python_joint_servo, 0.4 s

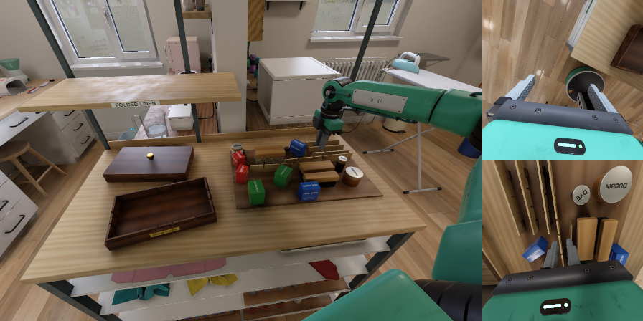R joints 115 67 -123 82 -78 82 111, 598 -553 111, 0 2 -100, -99 17 0, 17. L joints 138 68 -123 104 109 -98 32, 513 438 268, 0 0 -100, 0 -100 0, 110. Torso joints 623. Base. Head -23 39. Camera 134 -33 545, 71 -30 -63, -38 -92 0
right.servo_j([2.013, 1.171, -2.141, 1.437, -1.366, 1.427, 1.943])
right.gripper.move(0.017)
left.servo_j([2.413, 1.187, -2.154, 1.808, 1.902, -1.710, 0.555])
left.gripper.move(0.110)
torso.move(0.623)
base.move(0.000, 0.000, 0.000)
head.move(-0.395, 0.682)

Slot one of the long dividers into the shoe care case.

right.servo_j([1.985, 1.169, -2.144, 1.389, -1.367, 1.409, 1.955])
